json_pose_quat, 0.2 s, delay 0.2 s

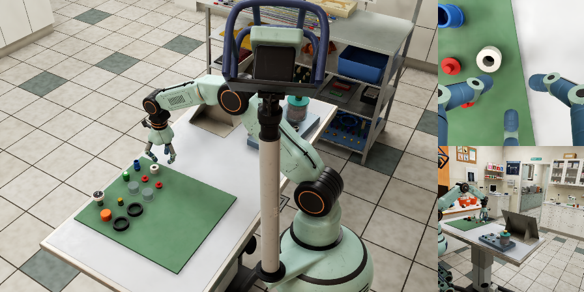R 515 281 76, -1 -1 -100, -20 -98 2, 46, tips 0 -31 146, 27 15 146, -27 16 146. Base. Camera -721 733 1225, 67 -37 -64, -49 -87 0
{"arm": {"position": [0.515, 0.281, 0.076], "rotation": [0.007, 0.995, -0.101, -0.003], "gripper": 0.046, "thumb": [0.000, -0.031, 0.146], "index": [0.027, 0.015, 0.146], "middle": [-0.027, 0.016, 0.146]}, "base": [0.000, 0.000, 0.000]}

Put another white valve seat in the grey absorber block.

{"arm": {"position": [0.530, 0.319, 0.074], "rotation": [0.003, 0.996, -0.090, 0.000], "gripper": 0.047}}
